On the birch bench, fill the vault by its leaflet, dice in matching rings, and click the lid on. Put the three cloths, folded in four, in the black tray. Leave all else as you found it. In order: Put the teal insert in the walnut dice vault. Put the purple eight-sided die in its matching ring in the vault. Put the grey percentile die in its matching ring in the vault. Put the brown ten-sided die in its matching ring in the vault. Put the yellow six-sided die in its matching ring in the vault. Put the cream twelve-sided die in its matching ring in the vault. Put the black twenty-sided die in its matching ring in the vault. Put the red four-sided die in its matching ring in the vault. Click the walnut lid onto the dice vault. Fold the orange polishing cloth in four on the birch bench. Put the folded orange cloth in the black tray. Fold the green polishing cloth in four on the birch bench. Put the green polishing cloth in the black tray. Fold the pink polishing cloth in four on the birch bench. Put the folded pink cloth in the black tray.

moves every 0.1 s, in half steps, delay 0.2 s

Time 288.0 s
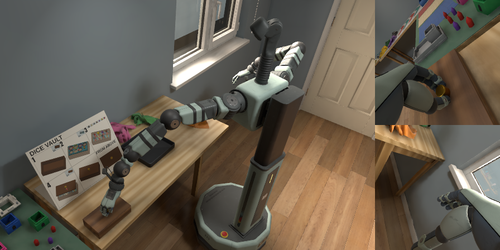C538 R617770721500600500400500508080t513490603i518589604m503590605r489590602e680680678 L435784455494600502535500594013t512473604i520446605m505448604r491464547e497700513

L504508500
hold
hold
hold
hold
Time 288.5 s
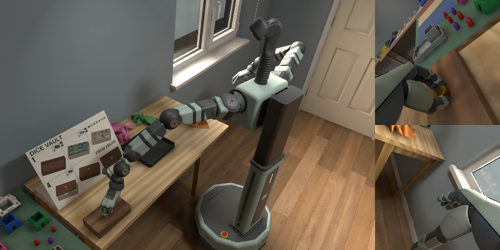C538 R617769721500600500400500508080t513490603i518589604m503590605r489590602e680680678 L435784455495600502535500594013t512473604i521446605m505448604r491464547e497699513

L504506500
L504502500
L504500498
L504496498
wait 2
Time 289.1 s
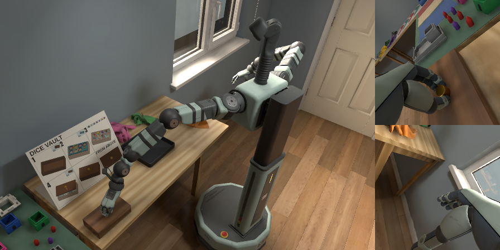C538 R616769721500600500400500508080t513490603i518589604m503590605r489590602e680680678 L435784455495600502535500594013t512473604i521446605m505448604r491464547e497699513

hold
hold
Lt501489497
hold
hold
Lm500504499
Lt500490497i498507498
Li498506498m500503499
L506498500t500491497
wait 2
Lt500489497i499507498m500504498
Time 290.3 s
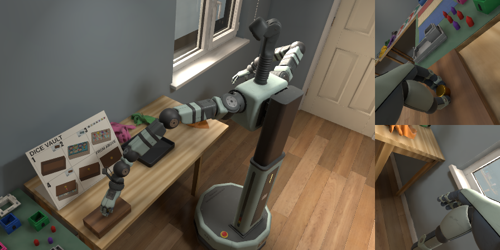C538 R616769721500600500400500508080t513490603i518589604m503590605r489590602e680680678 L436784455495600502535500594014t512473604i520446605m505448605r491464547e497698513

L504496500t501487496i499508498m500505498
Lt501486496
L502494500
Lt501487496
L502494500t500489497i499507498
Lt500491497i499506498m500504498
Lt500492498i499505499m500503499
Lt500493498i499504499m500502499
hold
Lt500494498
Lr500500501
Lt500496499i499503499m500502499
